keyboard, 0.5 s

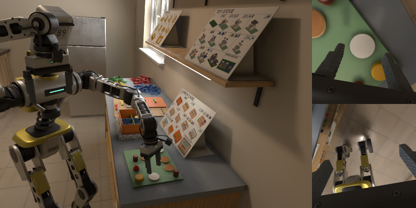R -310 244 638, 0 100 0, -57 0 -82, 110. L 35 625 796, 17 98 -11, -57 0 -82, 62. Base. Camera 697, 3 37 93, 100 -7 0

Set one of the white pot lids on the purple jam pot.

L> d1 f5 s1
